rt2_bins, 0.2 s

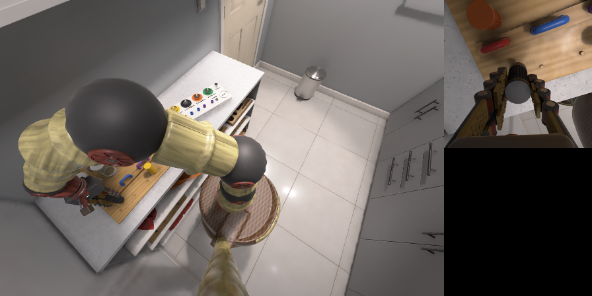R 460 312 107, 0 0 -100, -31 -95 0, 30. Base. Camera 12 144 794, 25 -38 -89, -83 -55 1

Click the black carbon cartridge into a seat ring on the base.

0 132 109 143 128 128 128 213 128 128 128
